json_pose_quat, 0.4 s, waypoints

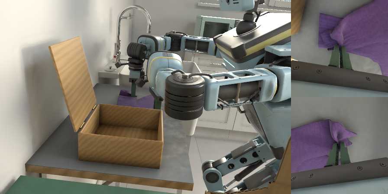R 557 -129 14, 1 1 -100, 8 -100 -1, 7. L 439 88 22, 0 0 -100, 31 -95 1, 5. Base. Camera 449 946 404, 4 -94 -35, -99 -8 9
{"right": {"position": [0.557, -0.129, 0.014], "rotation": [0.006, -0.999, -0.040, -0.006], "gripper": 0.007}, "left": {"position": [0.439, 0.088, 0.022], "rotation": [0.003, 0.988, 0.156, 0.001], "gripper": 0.005}, "base": [0.000, 0.000, 0.000]}

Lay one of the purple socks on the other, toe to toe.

{"right": {"position": [0.555, -0.131, 0.042], "rotation": [0.010, -1.000, 0.014, -0.004], "gripper": 0.001}, "left": {"position": [0.446, 0.087, 0.053], "rotation": [0.002, 0.988, 0.151, 0.002], "gripper": 0.007}, "base": [-0.001, 0.000, 0.000]}
